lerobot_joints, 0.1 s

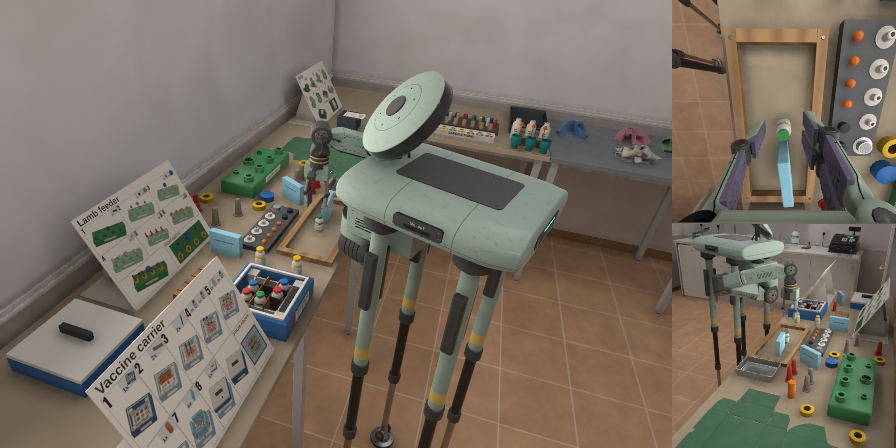R joints 96 107 -59 126 -55 102 -70, 507 -136 145, -1 4 -100, 95 32 0, 46. Torso joints 600. Base. Camera -356 994 949, 48 -70 -53, -80 -60 7
{"j1.pos": 95.8, "j2.pos": 106.9, "j3.pos": -59.1, "j4.pos": 126.1, "j5.pos": -55.0, "j6.pos": 102.1, "j7.pos": -69.5, "grip.pos": 39, "t1.pos": 600.3, "forward.pos": 0.0, "left.pos": 0.0, "turn_left.pos": 0.0}

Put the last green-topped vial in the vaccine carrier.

{"j1.pos": 97.0, "j2.pos": 106.1, "j3.pos": -61.9, "j4.pos": 123.6, "j5.pos": -59.7, "j6.pos": 102.6, "j7.pos": -74.8, "grip.pos": 39, "t1.pos": 601.3, "forward.pos": 0.0, "left.pos": 0.0, "turn_left.pos": 0.0}
